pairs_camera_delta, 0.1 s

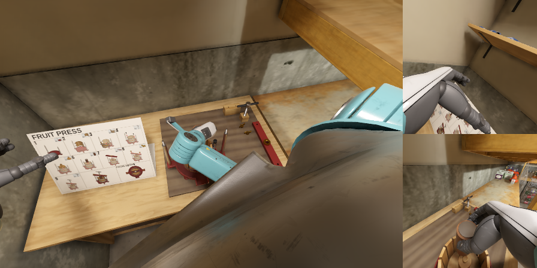R -8 -10 672, -27 5 96, 89 -38 26, 43, tips 15 16 124, 21 74 125, 4 75 125. L -357 35 356, 24 -57 79, 97 21 -15, 96, tips 15 12 123, 21 -106 124, 4 -106 125. Base. Head -39 55. Camera 802, 0 -57 -82

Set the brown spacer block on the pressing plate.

R: position x=-12 y=+22 z=+6 rotation rx=-0.1 ry=-0.1 rz=+0.0 grip=-15 thumb thumb_x=+2 thumb_y=+21 thumb_z=-3 index index_x=+0 index_y=-14 index_z=-2 middle middle_x=+0 middle_y=-6 middle_z=-1 | L: position x=+0 y=+0 z=+0 | base forward=+0 left=+0 turn_left=+0.0 | head pan=+0.1 tilt=+0.0
